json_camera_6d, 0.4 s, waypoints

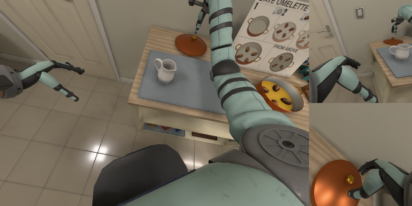R 229 -401 547, -6 44 90, 35 -83 43, 53, tips 13 7 104, 20 72 105, 6 72 105. L -230 -58 309, 48 30 82, 14 90 -40, 81, tips 13 10 103, 18 -89 104, 3 -89 105. Base. Camera 423, 10 -42 -90
{"right": {"position": [0.229, -0.401, 0.547], "rotation": [-0.935, -0.338, 0.102, 0.348, -0.833, 0.429], "gripper": 0.053, "thumb": [0.013, 0.007, 0.104], "index": [0.020, 0.072, 0.105], "middle": [0.006, 0.072, 0.105]}, "left": {"position": [-0.230, -0.058, 0.309], "rotation": [0.864, -0.307, -0.398, 0.135, 0.905, -0.404], "gripper": 0.081, "thumb": [0.013, 0.010, 0.103], "index": [0.018, -0.089, 0.104], "middle": [0.003, -0.089, 0.105]}, "base": [0.000, 0.000, 0.000]}

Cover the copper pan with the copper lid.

{"right": {"position": [0.241, -0.411, 0.578], "rotation": [-0.908, -0.410, 0.090, 0.408, -0.812, 0.418], "gripper": 0.042, "thumb": [0.013, 0.010, 0.104], "index": [0.020, 0.069, 0.105], "middle": [0.006, 0.070, 0.105]}, "left": {"position": [-0.231, -0.058, 0.309], "rotation": [0.864, -0.307, -0.399, 0.135, 0.905, -0.404], "gripper": 0.081, "thumb": [0.013, 0.010, 0.103], "index": [0.018, -0.089, 0.104], "middle": [0.003, -0.089, 0.105]}, "base": [0.000, 0.000, 0.000]}
